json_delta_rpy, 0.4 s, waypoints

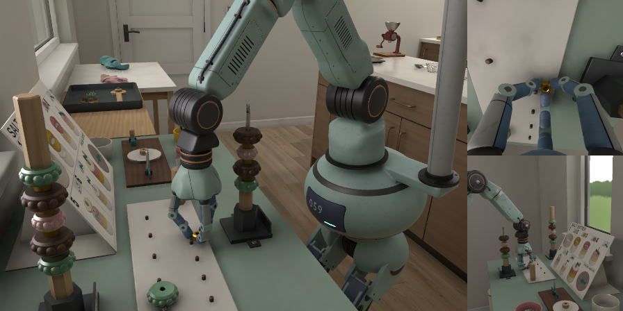R 463 66 23, 1 0 -100, -81 59 -1, 18, tips 0 -16 147, 15 9 147, -15 9 147. Camera 765 679 460, -50 -79 -37, -85 53 1

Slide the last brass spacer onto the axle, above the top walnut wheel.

{"arm": {"position": {"x": -0.1, "y": 0.1, "z": 3.2}, "rotation": {"roll": 0.1, "pitch": 0.2, "yaw": 0.0}, "grip": 0.01, "thumb": {"thumb_x": 0.0, "thumb_y": 10.0, "thumb_z": -5.0}, "index": {"index_x": -11.0, "index_y": -6.0, "index_z": -6.0}, "middle": {"middle_x": 11.0, "middle_y": -6.0, "middle_z": -6.0}}}
